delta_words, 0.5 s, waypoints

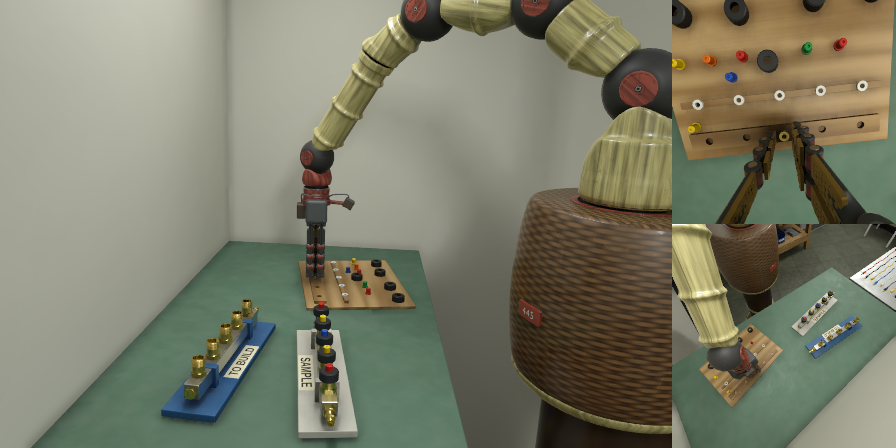R -38 447 1346, 1 100 0, 5 -1 -100, 23. Base. Camera 1333, 1 24 97, 100 -3 0

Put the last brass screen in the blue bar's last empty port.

R down 2 tipaway 0 close 13 B500499500
